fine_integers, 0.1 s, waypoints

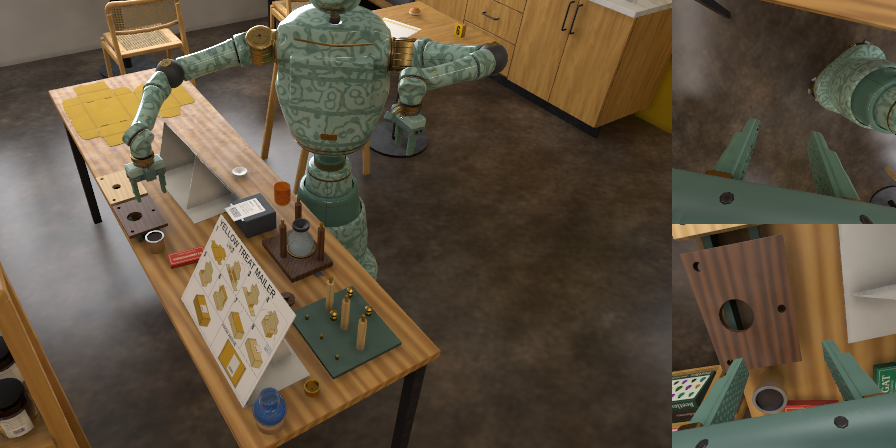R 456 -547 136, 0 1 -100, -65 76 1, 74. L 399 243 342, 0 0 -100, -82 -57 0, 49. Base. Camera 1896 95 1292, -76 -2 -65, -6 100 4
45629,-54749,13587,-10818,29467,203,7401,39861,24277,34158,27791,-14647,-16,4895,0,0,0

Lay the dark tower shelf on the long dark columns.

43776,-57074,7787,-9874,29718,107,7401,39941,24352,34063,27840,-14668,-61,4895,-11,-11,3
